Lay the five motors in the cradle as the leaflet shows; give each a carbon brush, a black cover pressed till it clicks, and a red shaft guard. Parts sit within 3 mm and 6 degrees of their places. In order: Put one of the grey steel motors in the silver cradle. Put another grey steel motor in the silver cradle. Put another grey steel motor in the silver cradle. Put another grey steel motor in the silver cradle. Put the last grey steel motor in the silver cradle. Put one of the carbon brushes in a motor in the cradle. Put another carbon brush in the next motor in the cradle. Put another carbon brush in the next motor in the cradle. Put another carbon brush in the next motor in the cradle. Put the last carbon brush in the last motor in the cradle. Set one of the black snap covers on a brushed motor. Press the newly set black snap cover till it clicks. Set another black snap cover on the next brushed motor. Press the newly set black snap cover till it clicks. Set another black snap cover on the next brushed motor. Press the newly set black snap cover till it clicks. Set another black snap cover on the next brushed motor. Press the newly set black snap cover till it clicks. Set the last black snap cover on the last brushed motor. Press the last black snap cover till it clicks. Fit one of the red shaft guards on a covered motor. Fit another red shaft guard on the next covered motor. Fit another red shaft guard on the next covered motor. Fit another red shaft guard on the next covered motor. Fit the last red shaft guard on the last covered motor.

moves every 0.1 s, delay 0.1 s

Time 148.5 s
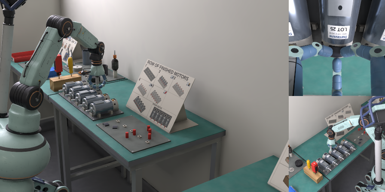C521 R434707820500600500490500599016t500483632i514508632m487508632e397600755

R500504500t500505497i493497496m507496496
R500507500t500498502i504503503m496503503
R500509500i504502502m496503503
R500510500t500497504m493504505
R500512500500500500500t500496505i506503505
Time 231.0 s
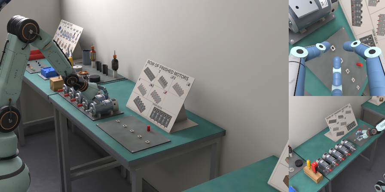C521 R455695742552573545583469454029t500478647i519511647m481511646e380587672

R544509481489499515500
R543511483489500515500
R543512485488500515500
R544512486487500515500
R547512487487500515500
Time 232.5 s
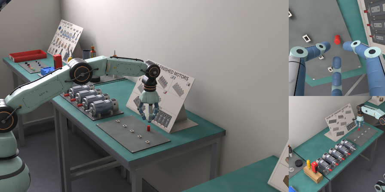C521 R508708718497600499593502463029t500478647i519511647m481511646e429635685

hold
R500514500
R500528500499500500500
R500531500
R500525501
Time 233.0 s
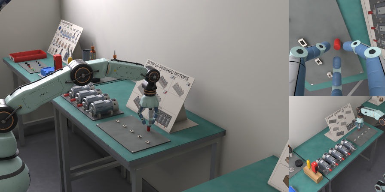C521 R508717718497600498593502463029t500478647i519511647m481511646e430638686

R500514500
R500505500
hold
hold
Rt500506500i495498500m504498500
hold
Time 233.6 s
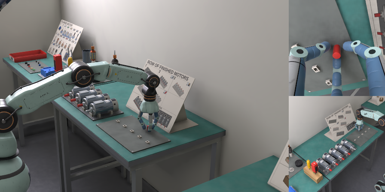C521 R508721718498600498593501463027t500478647i519511647m481511646e431639686

Rt500506500i495497500m504498500
Rt500506500i495497500m504497500
Rt500506500i495497500m504497500
Rt500506500i495497500m504497500
Ri495497500m505497500
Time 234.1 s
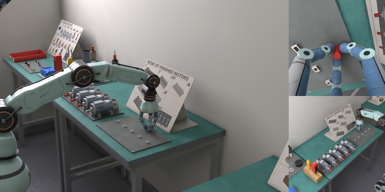C521 R508721718498600498593501463012t500487648i512507648m487508647e431639686

Rt500504498i495497497m504498498
Rt500507496i491495494m508496495
Rt500508495i490494493m509495494
R500498500t500507496m508495495
R500493500i491495495
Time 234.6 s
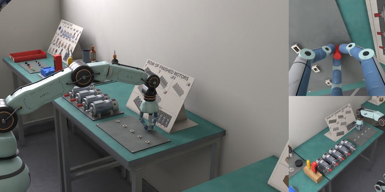C521 R508720718498600498593502463010t500489647i511507647m488507646e431639686

R500486500
R500480500
R492478506503500497500
R477481517508501493500
R462483523511502490500
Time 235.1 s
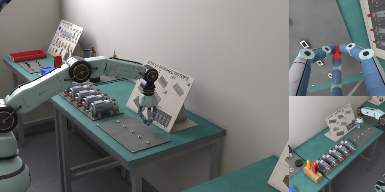C521 R504711721503600504593499462010t500488647i511507647m488507646e424626685

R453483520513502488500
R451484515513502487500
R451486511513501486500
R453487511513501486500
R456488511512501486500i492494495m508496496
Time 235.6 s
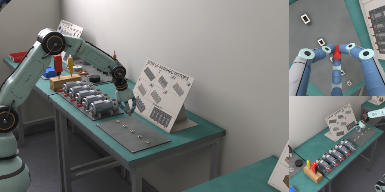C521 R479702731528592527589485458010t500488647i511507647m488507646e397597678

R458489512511501485500
R459490514511502484500
R459491516510502485500
R457493519510503485500
R454495522510504485500
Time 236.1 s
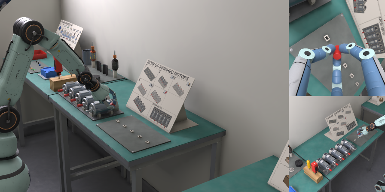C521 R456696739554573542581469450010t500488647i512507647m488507646e379587672

R450498523510505485500
R448501521509505486500
R447505519507505487500
R446508518507505486500
R446511516506504485500
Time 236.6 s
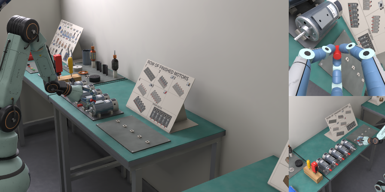C521 R428697749575549545566458437010t500488647i512506647m488507646e374588682

R452514514506502484500
R461516512507501483500
R476521510509499483500
R494530507509496483500
R507535502508495486500
